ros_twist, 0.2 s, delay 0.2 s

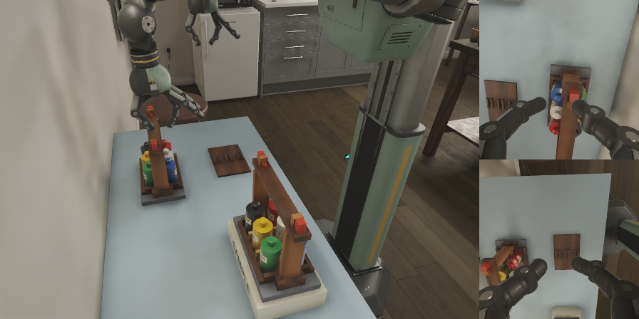R 455 -262 365, 0 -1 -100, -100 -4 1, 25, tips 0 -22 145, 23 103 129, 0 20 146, -23 102 129. L 637 75 266, -6 3 -100, 100 0 -6, 27, tips 0 23 145, 23 -102 129, 0 -22 147, -23 -102 129. Base. Camera 646 821 657, -23 -79 -57, -96 27 0

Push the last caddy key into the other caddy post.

right_twist: {linear: {x: 0.000, y: 0.002, z: 0.001}, angular: {x: 0.00, y: 0.00, z: 0.00}}
right_gripper: {position: 0.025}
right_thumb: {thumb_x: 0.000, thumb_y: 0.000, thumb_z: 0.000}
right_index: {index_x: 0.000, index_y: 0.000, index_z: 0.000}
right_middle: {middle_x: 0.000, middle_y: 0.000, middle_z: 0.000}
right_ring: {ring_x: 0.000, ring_y: 0.000, ring_z: 0.000}
left_twist: {linear: {x: -0.080, y: 0.074, z: 0.006}, angular: {x: -0.03, y: 0.02, z: 0.00}}
left_gripper: {position: 0.040}
left_thumb: {thumb_x: 0.000, thumb_y: 0.000, thumb_z: 0.000}
left_index: {index_x: 0.000, index_y: 0.000, index_z: 0.000}
left_middle: {middle_x: 0.000, middle_y: 0.000, middle_z: 0.000}
left_ring: {ring_x: 0.000, ring_y: 0.000, ring_z: 0.000}
cmd_vel: {linear: {x: 0.000, y: 0.000}, angular: {z: 0.00}}
